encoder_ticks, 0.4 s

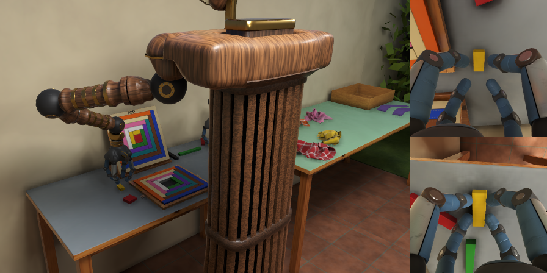R joints 60 79 -119 72 87 -59 -121, 689 -540 825, 0 0 -100, -73 68 -1, 35, tips 0 -27 178, 29 1 178, 1 28 178, -27 -1 178. L joints 47 82 -122 110 70 -63 20, 571 208 864, 0 0 -100, -64 77 1, 47, tips 0 34 179, 33 0 178, 0 -33 179, -34 0 179. Torso joints 454. Base. Camera -905 949 1715, 70 -62 -36, -66 -75 1
2726,2944,694,2869,3037,1380,673,35,0,-27,178,29,1,178,1,28,178,-27,-1,178,2577,2982,658,3296,2841,1326,2280,47,0,34,179,33,0,178,0,-33,179,-34,0,179,454,0,0,2048

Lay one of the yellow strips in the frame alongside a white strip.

2741,2985,699,2951,3037,1357,769,20,0,-25,177,25,0,176,-1,24,176,-25,1,177,2578,2982,658,3296,2841,1326,2280,47,0,34,179,33,0,178,0,-33,179,-34,0,178,454,0,0,2048
